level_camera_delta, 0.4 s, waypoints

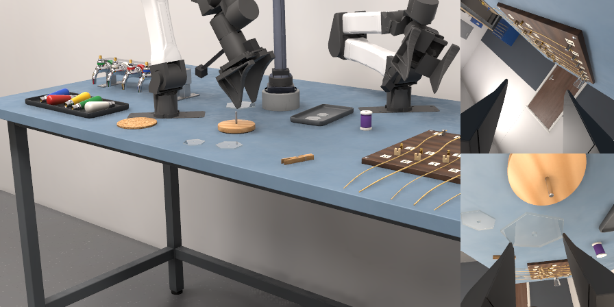R 22 382 1732, 42 86 -27, 54 0 84, 65. L 424 351 1727, -4 30 -95, 91 41 9, 75. Camera 461, -1 28 96, 100 3 0

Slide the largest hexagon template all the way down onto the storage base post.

R488514537500491501496 L500500500
